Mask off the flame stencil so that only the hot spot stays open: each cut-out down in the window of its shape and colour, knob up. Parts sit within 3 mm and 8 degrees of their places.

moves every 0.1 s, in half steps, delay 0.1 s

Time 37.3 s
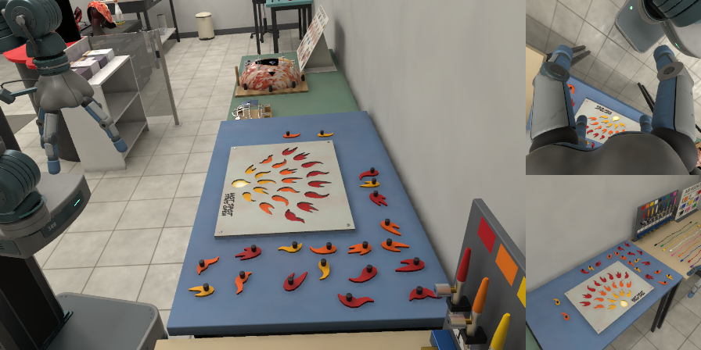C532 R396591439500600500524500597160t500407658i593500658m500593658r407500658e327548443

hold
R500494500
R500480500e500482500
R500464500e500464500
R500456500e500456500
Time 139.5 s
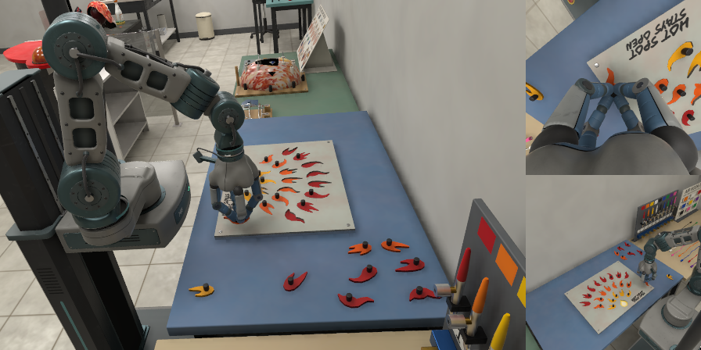C532 R475645440500600500594500533006t500488657i513500657m500513657r487500657e419537421

R537500550500390500500
R538500550500390500500
R538500548500390500500
R536500548499390498500
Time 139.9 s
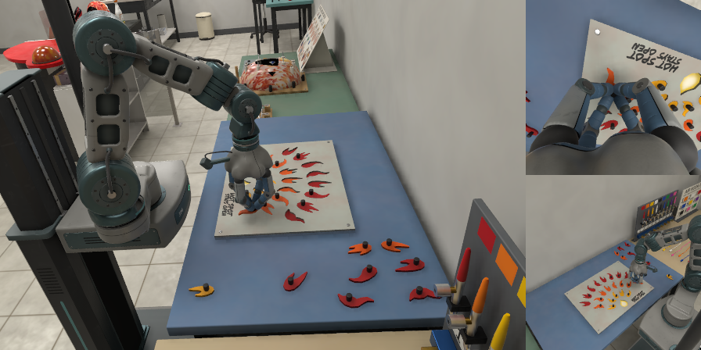C532 R483645450500600500540500592006t500488657i513500657m500513657r487500657e429537425

R537500550499390498500e538512527
R537500550500390500500
R536500548500390500500
R538500550502390499500
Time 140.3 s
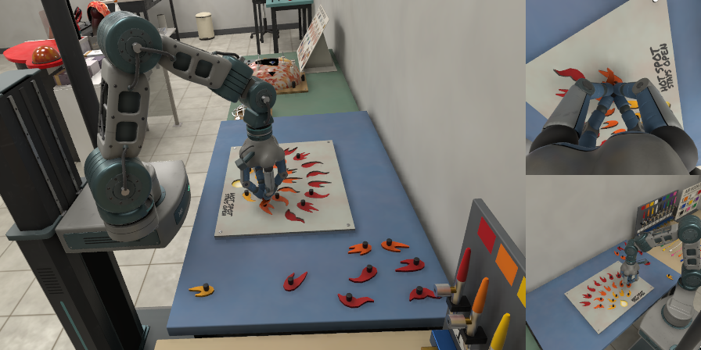C532 R491645461500600500460500592006t500488657i513500657m500513657r487500657e438539430

R538500550502390499500
R536498548501390498500
R533500545499396498500
R530502542499406498500
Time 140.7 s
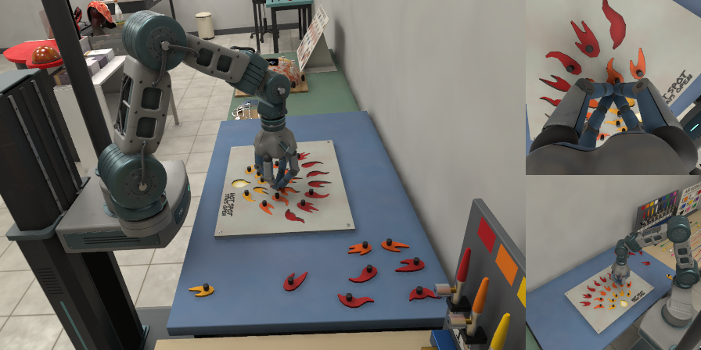C532 R499645472500600500406500533006t500488657i513500657m500513657r487500657e447541437

R523506531500432500500
R513510517502460499500
R506510507501482498500
Re498506501
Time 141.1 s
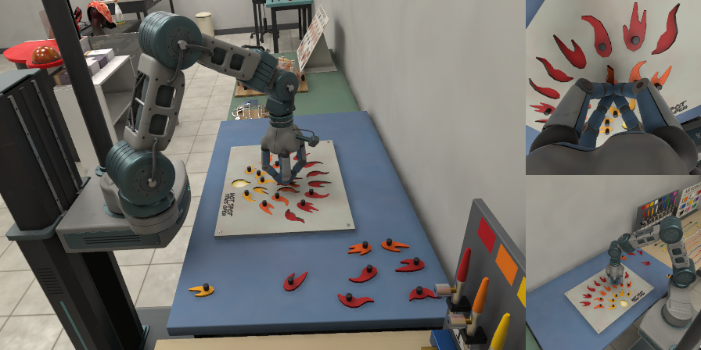C532 R503646477500600500401500490006t500488657i513500657m500513657r487500657e453543442

R500500500500500500500
hold
R500500500500500500500
hold
R498510501
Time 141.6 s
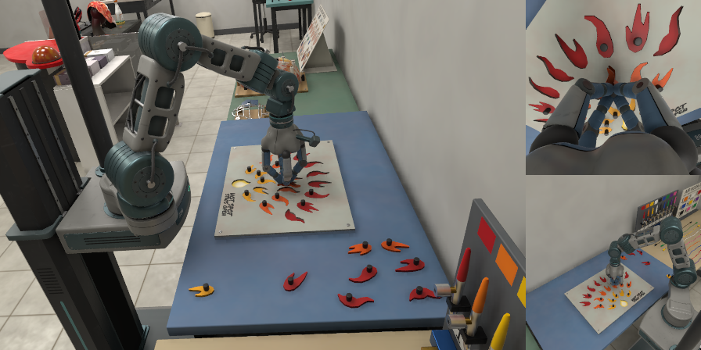C532 R503647477500600500401500489006t500488657i513500657m500513657r487500657e453543442

R496520499
R498522499
R499516498
R500510500
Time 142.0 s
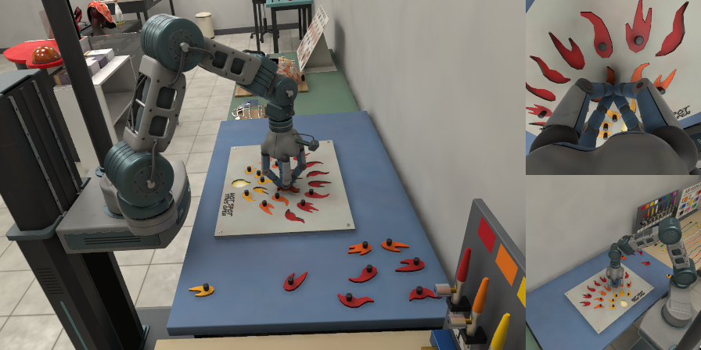C532 R503650477500600500401500489006t500488657i513500657m500513657r487500657e454544442

R500508500
R500506500
hold
hold
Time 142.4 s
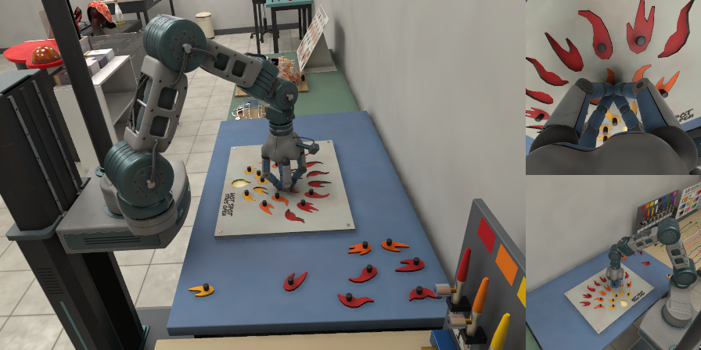C532 R503652477500600500401500489006t500488657i513500657m500513657r487500657e455545443

hold
Rt500505498i492500496m500491496r508500496
Rt500499500i499500500m500499500r500500499
Rt500498500i502500500m500502500r498500500
Rt500496500i504500500m500504500r496500500
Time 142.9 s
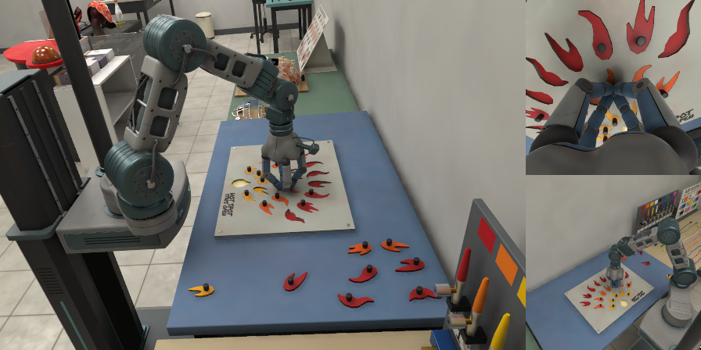C532 R503652477500600500401500489008t500487657i513500657m500514658r486500657e455545443

Rt500492499i508500499m500508499r492500500
Rt500492500i508500500m500508500
Ri506500500m500505500
Rt500498501
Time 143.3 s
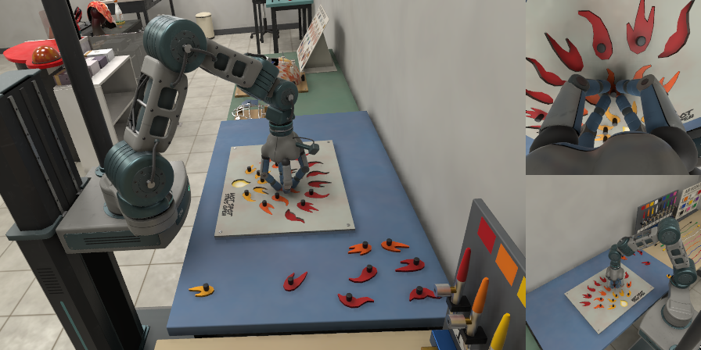C532 R503652477500600500401500489023t500479657i521500657m500521657r479500657e455545443

R500490500
R500474500
R506466490500508500500
R518472474500524500500r500500501
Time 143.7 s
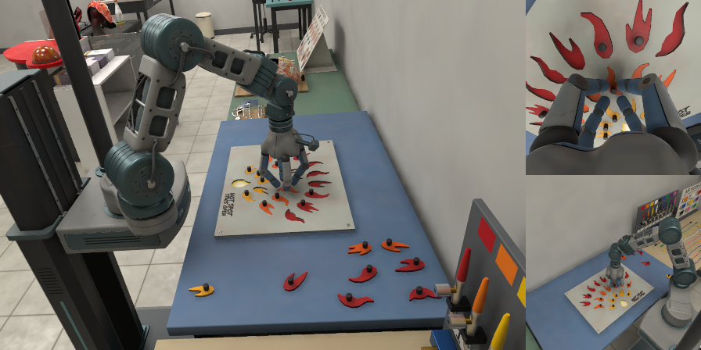C532 R503648477500600500401500490025t500478658i522500657m500522657r478500657e454544442

R536484449500550500500
R556492423500578500500
R567498403501594502500
R570500398500598500500e532522466
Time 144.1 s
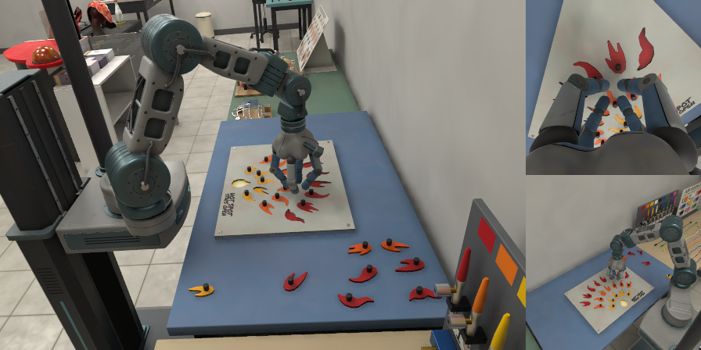C532 R512645464500600500406500533025t500478658i522500657m500522657r478500658e455544438

R570502400498598501500
R568500399498598501500
R572502399499598498500
R572500399499598498500
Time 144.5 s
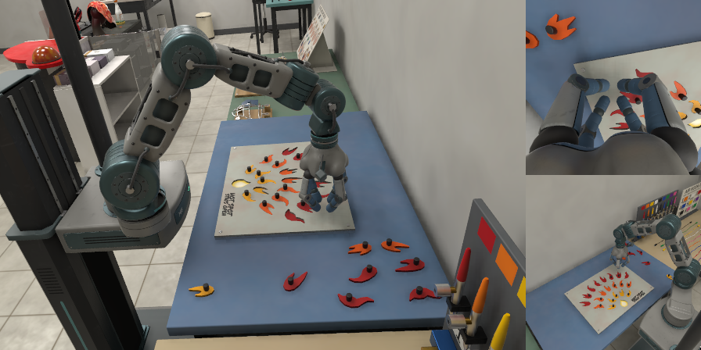C532 R527645442499600500453499588025t500478658i522500657m500522657r478500658e463548430

R567502403499596498500
R563510410498590501500
R551516428498572501500
R534518451499548498500
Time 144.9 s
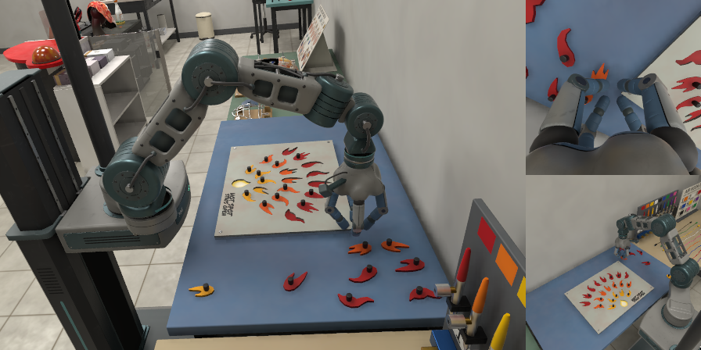C532 R541647422499600500519500598025t500478658i522500657m500522657r478500658e473554423

R518514474499526496500
hold
hold
hold
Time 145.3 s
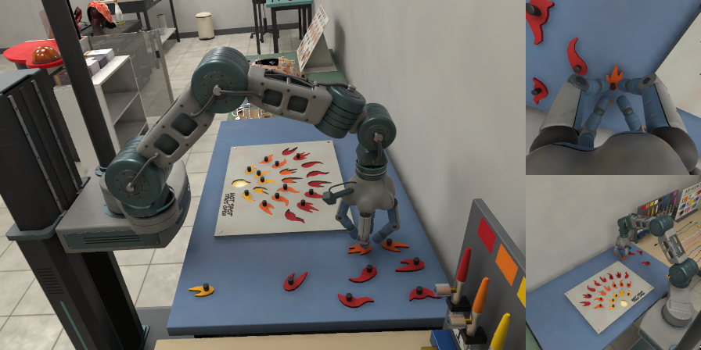C532 R545649417500600500536500593025t500478658i522500657m500522657r478500658e478557421

hold
R499514498t500505500i496500500m500495500r506500500
R499526498
R499526498t500505500m500495500r506500500
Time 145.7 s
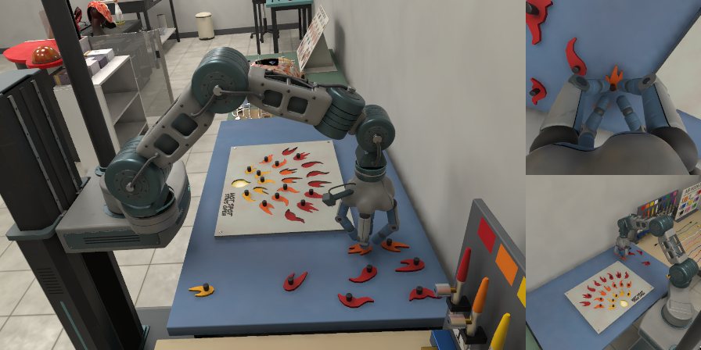C532 R544651417500600500535500594021t500480658i521500657m500520658r480500658e478557421

R498514501t500506500i496500501m500495500r506500500
R498504501500500500500t500505500i496500501m500495500r506500500
Rt500506500i495500500m500495500r506500500
R502500499t500506500i494500500m500497500r506500500
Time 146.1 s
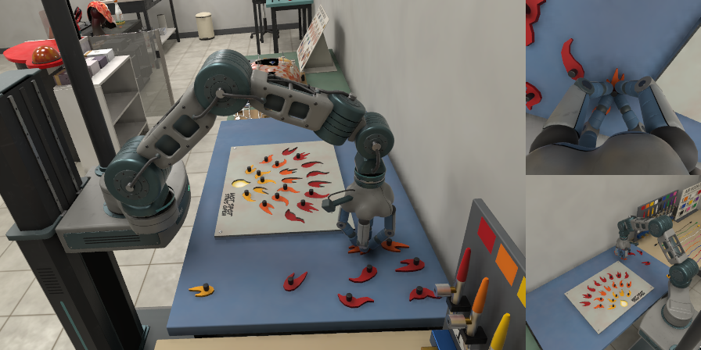C532 R544654417500600500535500594009t500486658i517500658m500515658r487500658e479558421

Rt500501499i494500499m500500499r501500499
R500502500t500504497i495500497m500494497r507500496
Rt500508495i489500493m500487493r513500492
Rt500509495i488500493m500485493r515500492
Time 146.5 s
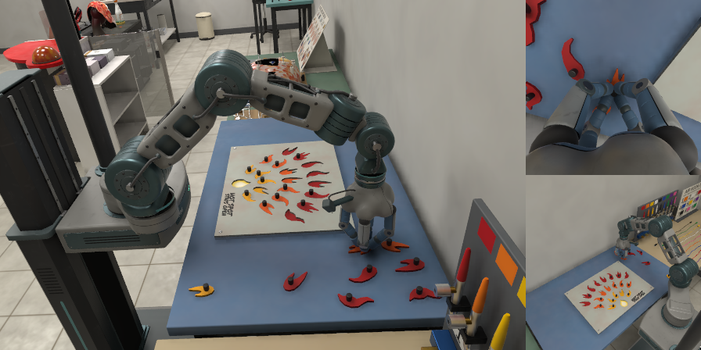C532 R544654417500600500535500594007t500488657i514500657m500514658r488500658e479558421

hold
Rm500487494r513500493
hold
R500496500m500487493
R500484500e495502497
R499470502500504500500
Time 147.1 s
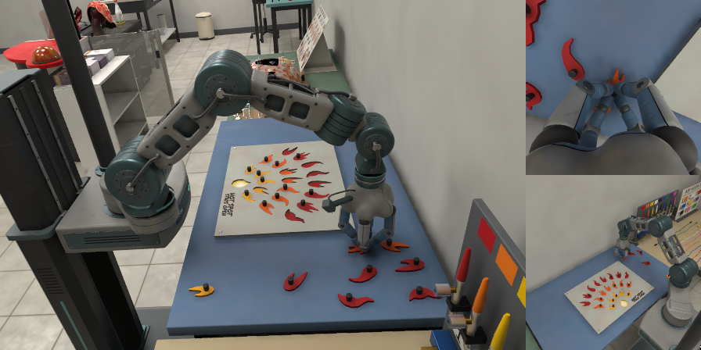C532 R544654417500600500535500594006t500488657i514500657m500514658r488500658e479558421

R490460517500520500500
R482458540500540500500
R467474569501570502500m500486493r514500493
R456490591501596502500t500510495i486500492m500485491r516500491
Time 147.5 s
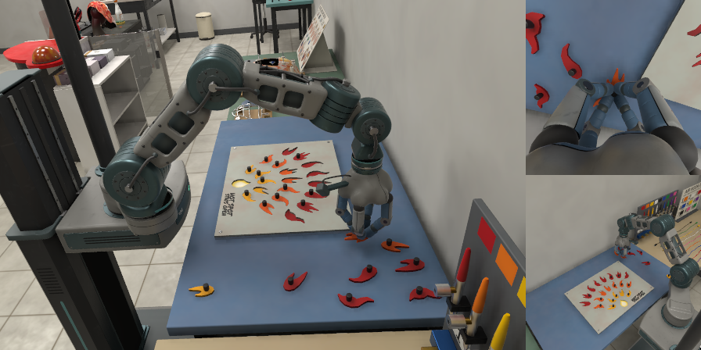C532 R542646421500600500549500587006t500488657i514500657m500514658r488500658e475555422

R451498601500610500500i484500491m500483490r517500490
R449500603500612500500t500511494m500482490r518500490
R449500603501612502500
R449500603501612502500e475486536
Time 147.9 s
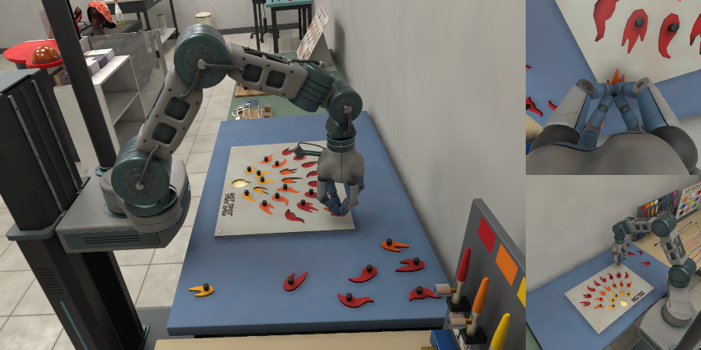C532 R532645441501600500596499529006t500488657i514500657m500513657r489500658e468547431

R449500601501612502500
R448498599502612499500
R451500602502610499500
R452500604500612500500
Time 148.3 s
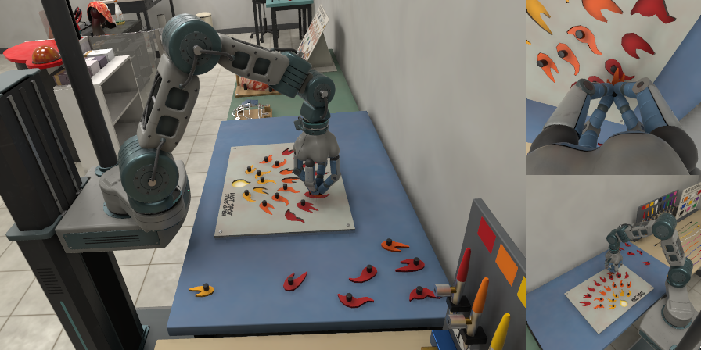C532 R521645463501600500586499449006t500489657i514500657m500513657r489500658e463544440

R449500603500612500500
R449500601502610501500
R454500596502604501500
R459500584500596500500
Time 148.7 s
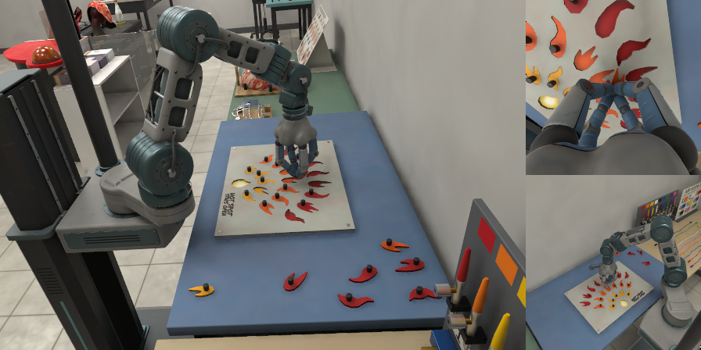C532 R511645486500600500521500402006t500489657i514500657m500513657r489500658e461542449

R469506562500570500500
R481512538500542500500
R492510515502520499500
hold
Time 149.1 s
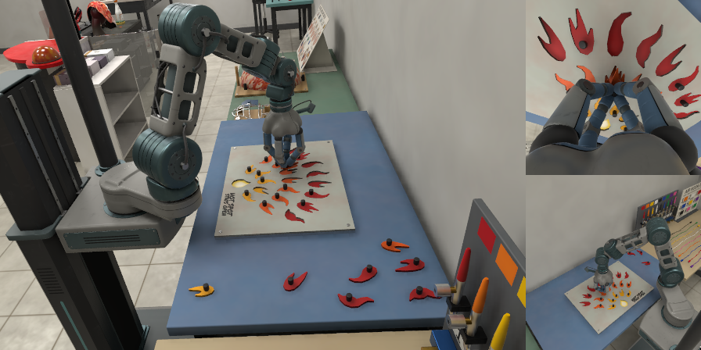C532 R504646500500600500469500405006t500489657i514500657m500513657r489500658e461542457

hold
hold
R500510500
R498520499e505512503
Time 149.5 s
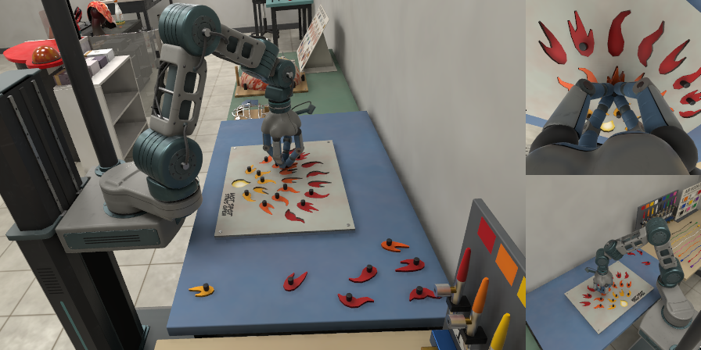C532 R503647500500600500466500406006t500489657i514500657m500513657r489500658e461542457

R498520499
R499514498
R500512500
R501510502
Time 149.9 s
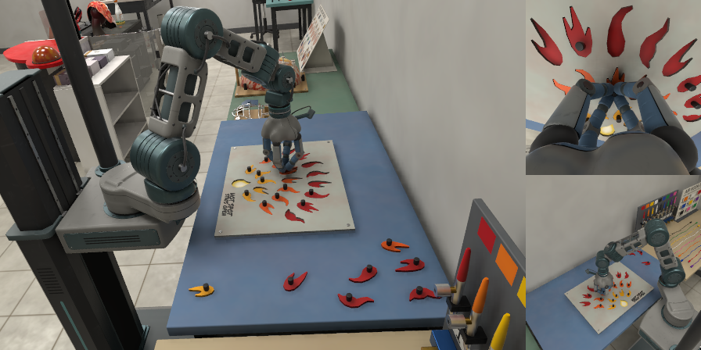C532 R503650500500600500466500406006t500489657i514500657m500513657r489500658e462544457

R500506500
hold
hold
R499502502
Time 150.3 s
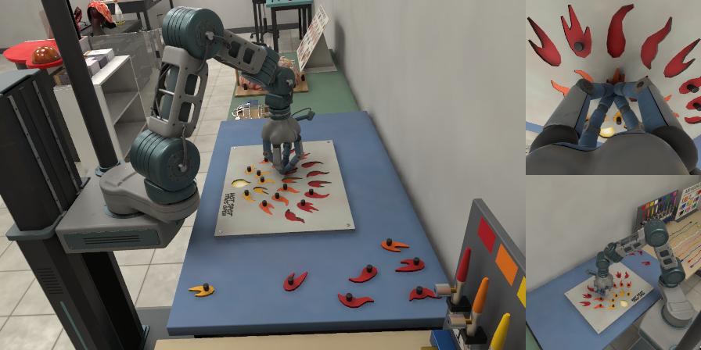C532 R503651500501600501466501406006t500489657i514500657m500514658r489500658e462544458

hold
hold
R498502499t500509495i484501491m499481489r518501489
R499502498
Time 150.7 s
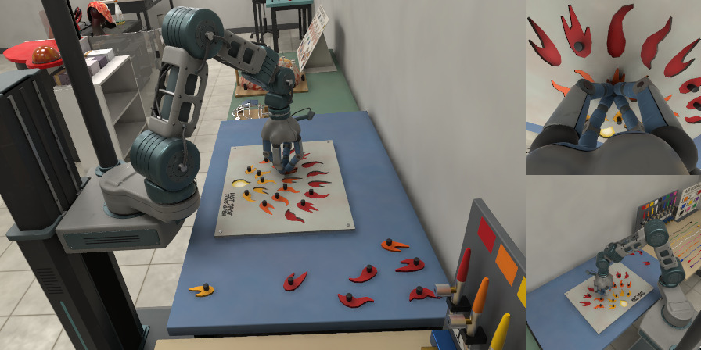C532 R503651500501600500466501406006t500489657i514500657m500514658r489500658e462544458

R501502498i484501491m499481489r518501489
R504500499t500508496i486501492m499484491r515501491
R504500501t500507497i489501494m499486493r513501493
R505500503i489501494m499486492r513501493
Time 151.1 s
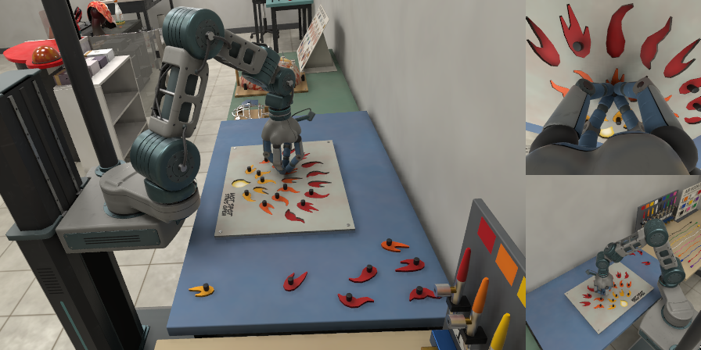C532 R503652500500600500466500406006t500488657i514500657m500513658r489500658e462544457

R503500503i489501494m499486492r513501493
R501500504500500500500t500508496i487501493m499484491r515501491
R499500504t500509495i485501492m499483490r517501490
R499500502t500510495i484501491m499481490r518501490
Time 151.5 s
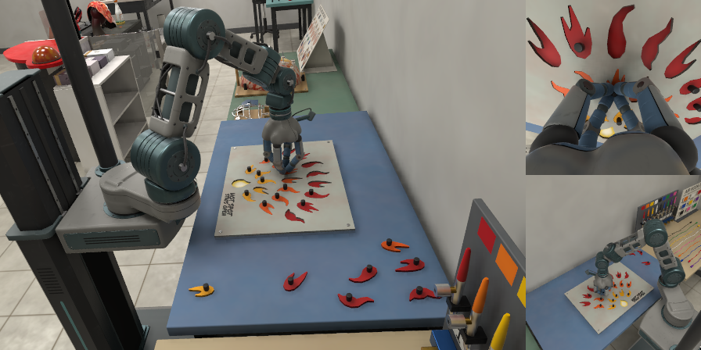C532 R503652500500600500466500406006t500488657i514500657m500513657r489500658e462544458

R499500498i484501491m499481490r518501490
Ri484501491m499482490r518501490
Ri484501491m499482490r518501490
Ri484502491m499482489r518502490
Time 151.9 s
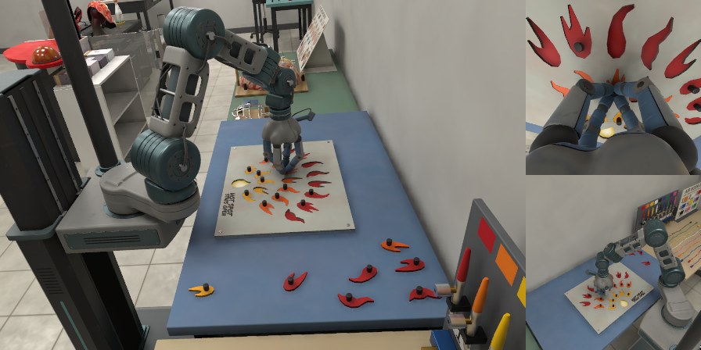C532 R503652500500600500466500406006t500488657i514500657m500513658r489500658e462544458

Ri484502491m499482489r518502490
Ri484502491m499481489r518502490
Ri484502491m499482490r518502490
Rt500508496i488501493m499486492r514501492
Rt500503499i496500498m500495498r505500498
Rt500499500i501500500m500501500r499500500
Rt500497500i503500500m500503500r497500500
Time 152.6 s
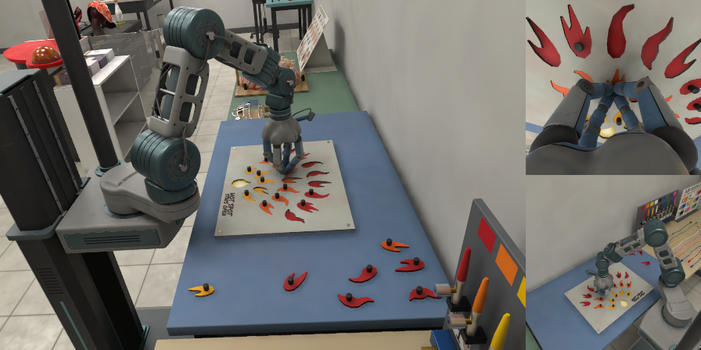C532 R503652500500600500466500406006t500488657i514500657m500514657r489500658e462544458

Rt500495500i505500500m500505500r495500500
Rt500492499i507500499m500507499r491500499
Rt500494500i504500500m500504500r493500499
Rt500497500i501500500r496500499
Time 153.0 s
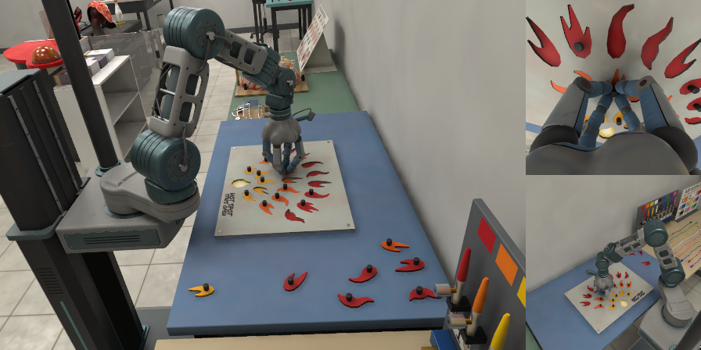C532 R503652500500600500466500406016t500483657i519500657m500518658r484500658e462544458

R500498500r499500500
R500482500
R501468498
R512470482500502500500
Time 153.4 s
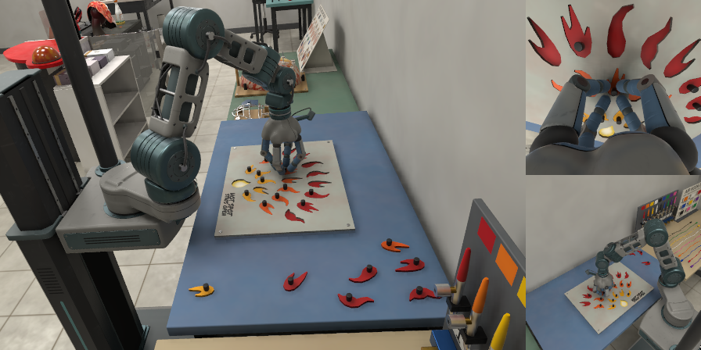C532 R503650500500600500466500406021t500480657i520500657m500520658r480500657e462543457

R525480462500506500500
R544490434499512498500
R559496411499516496500
R566498401499516496500
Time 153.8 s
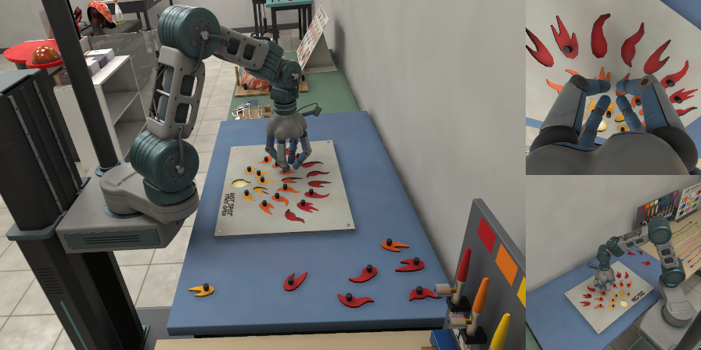C532 R510645489501600500461501408021t500480657i520500657m500520658r480500658e461542450

R566500399499516498500
R566500399501516498500
R566500399501518496500
R566500399499518496500
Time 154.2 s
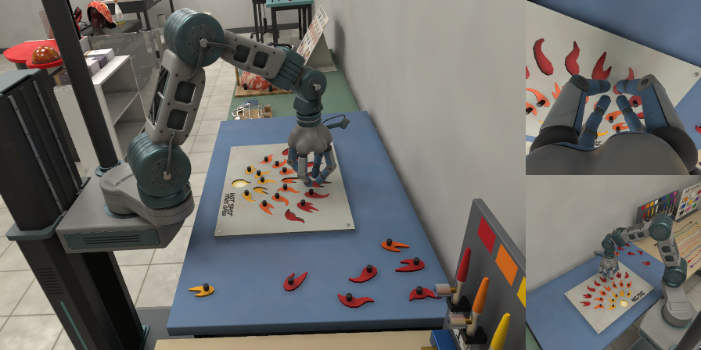C532 R523645470503600500451502413021t500480657i520500657m500520658r480500658e465543444

R566500401499516496500
R566500399501516496500e530522459
R565500397501516496500e530526457
R565500397501518496500
